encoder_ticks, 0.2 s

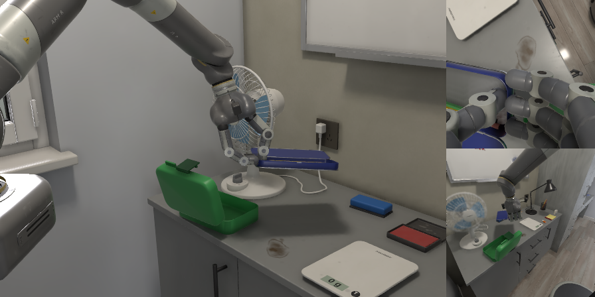R joints 18 50 -13 77 -31 63 -138, 602 -386 214, -16 -33 -93, -24 93 -29, 0, tips 0 -27 175, 30 -7 165, 0 -7 165, -30 -7 164. Torso joints 850. Camera -571 -473 634, 94 12 -31, 12 -99 -4
2257,2620,1896,2929,1695,2763,481,0,0,-27,175,30,-7,165,0,-7,165,-30,-7,164,850

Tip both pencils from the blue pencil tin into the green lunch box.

2273,2669,1911,2812,1711,2924,440,0,0,-7,167,30,-13,162,0,-14,160,-30,-14,160,850
